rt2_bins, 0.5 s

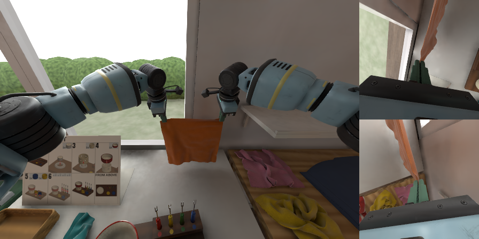R 677 -193 320, 34 -8 -94, 94 2 34, 2. L 673 71 317, 34 -10 -94, -94 -2 -34, 2. Base. Head 0 29. Camera 192 0 577, 88 0 -48, 0 -100 0

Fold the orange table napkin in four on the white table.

0 132 128 119 128 128 128 254 132 128 119 128 128 128 255 128 128 128 128 128
